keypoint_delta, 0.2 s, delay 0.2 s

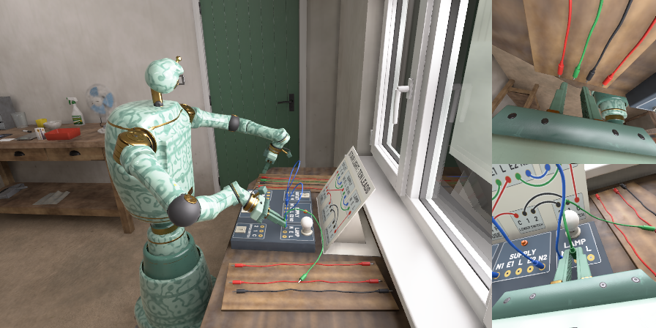R 93 627 963, 82 56 -13, -16 0 -99, 10. L 59 642 1499, -44 90 7, -17 -1 -99, 26. Base. Camera 717, -2 37 93, 100 7 0

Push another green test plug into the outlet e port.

R499517499500498489503498510 L513558494468481510471481509 B500500500
